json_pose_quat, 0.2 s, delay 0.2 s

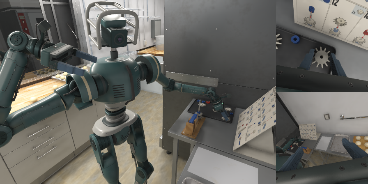R 230 -243 553, 67 64 -37, 67 -74 -8, 110. L 422 623 25, 55 20 -81, 35 -94 1, 44. Base. Camera 721 -463 677, -68 60 -41, 68 73 -5
{"right": {"position": [0.230, -0.243, 0.553], "rotation": [0.234, -0.780, -0.274, -0.511], "gripper": 0.110}, "left": {"position": [0.422, 0.623, 0.025], "rotation": [0.049, -0.936, -0.173, -0.303], "gripper": 0.044}, "base": [0.000, 0.000, 0.000]}

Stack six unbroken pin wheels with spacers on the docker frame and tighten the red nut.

{"left": {"position": [0.421, 0.623, 0.025], "gripper": 0.004}}
